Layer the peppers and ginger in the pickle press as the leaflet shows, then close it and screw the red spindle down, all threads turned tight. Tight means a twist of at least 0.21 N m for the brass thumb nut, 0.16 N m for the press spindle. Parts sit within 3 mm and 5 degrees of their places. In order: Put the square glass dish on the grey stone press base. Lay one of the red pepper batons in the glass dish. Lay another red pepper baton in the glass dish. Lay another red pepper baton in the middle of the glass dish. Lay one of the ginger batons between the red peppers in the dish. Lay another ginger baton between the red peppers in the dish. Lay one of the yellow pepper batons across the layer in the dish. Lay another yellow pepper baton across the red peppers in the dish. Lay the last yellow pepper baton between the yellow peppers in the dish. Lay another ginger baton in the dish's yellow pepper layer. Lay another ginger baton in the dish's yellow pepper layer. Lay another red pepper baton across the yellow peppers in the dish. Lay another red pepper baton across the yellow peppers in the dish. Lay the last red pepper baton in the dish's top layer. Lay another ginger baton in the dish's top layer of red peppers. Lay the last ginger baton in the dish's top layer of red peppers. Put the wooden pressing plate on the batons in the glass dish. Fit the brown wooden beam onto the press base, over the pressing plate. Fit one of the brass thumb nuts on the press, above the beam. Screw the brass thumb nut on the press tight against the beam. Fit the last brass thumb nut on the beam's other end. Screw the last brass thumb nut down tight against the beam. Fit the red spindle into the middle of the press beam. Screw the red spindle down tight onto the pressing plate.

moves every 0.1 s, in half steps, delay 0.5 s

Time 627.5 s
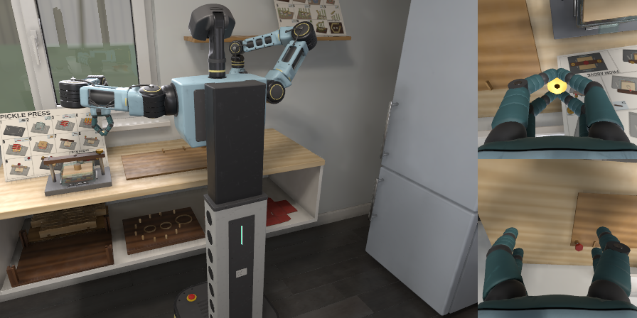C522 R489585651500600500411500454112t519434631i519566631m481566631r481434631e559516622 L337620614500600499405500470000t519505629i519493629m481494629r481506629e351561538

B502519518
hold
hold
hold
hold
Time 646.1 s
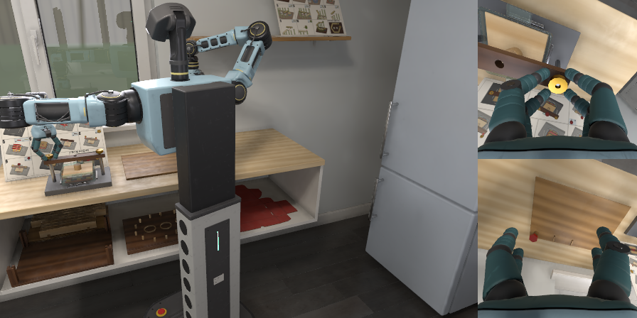C522 R448585640500600500420500440112t519434631i519566631m481566631r481434631e522516623 L309628570500600500437500422021t519518631i519481631m481481631r481518631e333565497

hold
Lt500495500i500505500r500496500
Lt500495500i500505500m500505500r500496500
Lt500495500i500505500m500505500r500496500
Lt500495500i500505500r500496500
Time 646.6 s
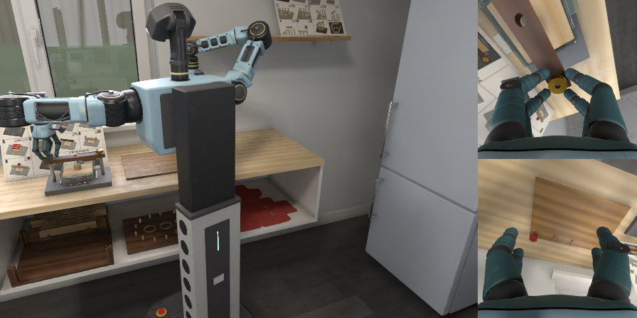C522 R448585640500600500420500440112t519434631i519566631m481566631r481434631e522516623 L309628570500600500490500400021t519518631i519481631m481481631r481519631e333564497

Lt500495500i500505500m500505500r500501500
Lt500495500i500505500m500501500r500501500
Lt500500499i500506500m500499500
Lt500496498i500506497m500507497r500492497
Lt500493496i500509495m500512494r500486495
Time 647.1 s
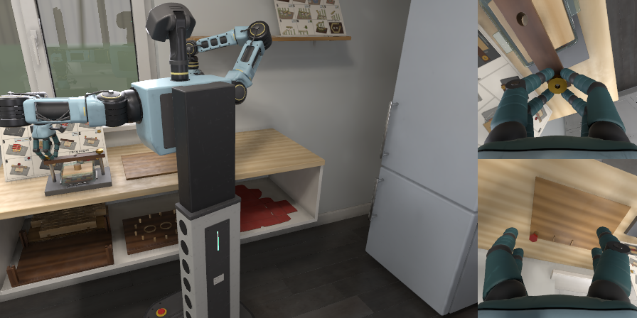C522 R448585640500600500420500440112t519434631i519566631m481566631r481434631e522516623 L309628570500600500491500400005t519510631i519489631m481488631r481513631e333564497

Lm500513495
L504498499500506500500t500493497i500508496
L504498499500544500500i500509495
L504498499500588500500m500509496
L503498497500626500500t499493497i500510495m500509495
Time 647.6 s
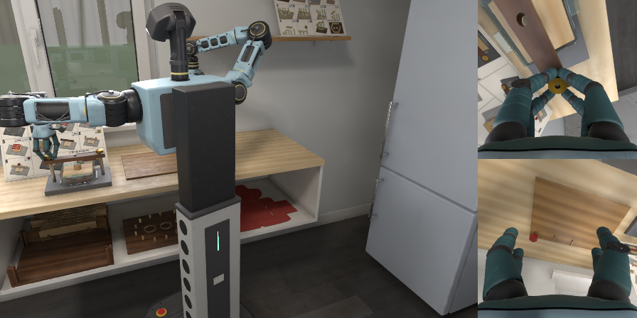C522 R448585640500600500420500440112t519434631i519566631m481566631r481434631e522516623 L309628570500600500491500400000t519508631i519494631m481490631r481513631e333564497

L503496497500646500500t499492497i500512494m500510495r500490496
L503496497500654500500t499492496i500514493m500512494r500489495
L504496499500656500500t499492496i500514493m500512494r500488494
L504496499500656500500
L504496499500656500500e501498502
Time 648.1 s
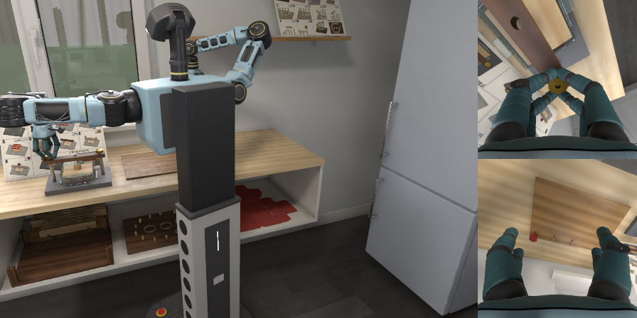C522 R448585640500600500420500440112t519434631i519566631m481566631r481434631e522516623 L309628570500600500468500405000t519506630i519493630m481494630r481508629e333564497

L504496499501658502500
L502496499501658502500
L502496499500658500500
L502496499500658500500e500494506
L502496499500656500500
